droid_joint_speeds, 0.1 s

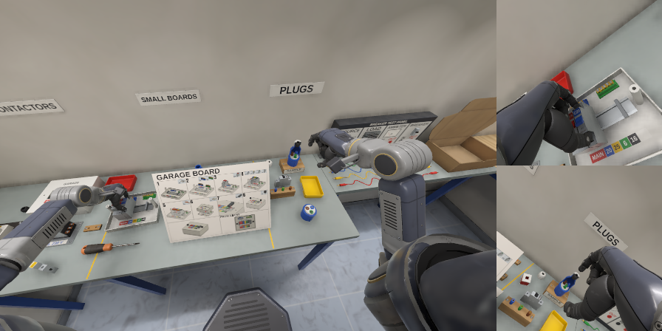R joints 71 41 -47 126 47 -84 4, 468 -285 346, 38 5 -92, 91 14 38, 40, tips 15 9 124, 15 84 125, 6 44 74, -10 41 66, -22 40 59. L joints 69 66 -96 63 68 -40 5, 557 460 77, -5 0 -100, -100 -8 5, 27, tips 14 -17 124, 15 -72 124, 6 -45 62, -10 -43 56, -22 -42 51. Torso joints 683. Base. Camera 111 -11 723, 66 -10 -74, -15 -99 0

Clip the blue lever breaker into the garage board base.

[0.02, -0.01, 0.00, 0.02, 0.00, -0.01, -0.01, 0.58, 0.000, 0.000, 0.000, 0.000, 0.000, 0.000, 0.000, 0.000, 0.000, 0.000, 0.000, 0.000, 0.000, 0.000, 0.000, 0.02, 0.02, 0.02, 0.02, 0.01, -0.02, -0.01, 0.88, 0.000, 0.000, 0.000, 0.000, 0.000, 0.000, 0.000, 0.000, 0.000, 0.000, 0.000, 0.000, 0.000, 0.000, 0.000, 0.002, 0.000, 0.000, 0.00]
